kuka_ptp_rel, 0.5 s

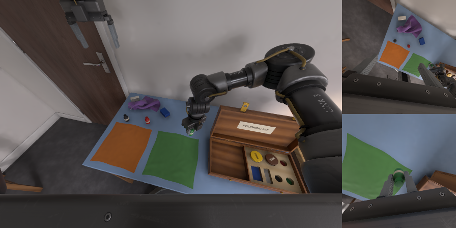R joints 96 15 -111 113 -70 -3 157, 440 -111 97, 0 0 -100, 50 -87 0, 29. L joints 137 7 -146 57 -84 63 120, 601 265 470, 0 0 -100, 0 -100 0, 110. Torso joints 735. Base. Head 0 52. Camera 126 0 644, 62 0 -78, 0 -100 0

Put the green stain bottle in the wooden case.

R: PTP_REL {A1 0.58, A2 9.79, A3 -1.47, A4 16.90, A5 -1.26, A6 -5.73, A7 2.16}
R: GRIP(23.9)
L: PTP_REL {A1 0.03, A2 -0.06, A3 -0.12, A4 -0.06, A5 -0.01, A6 0.13, A7 -0.08}
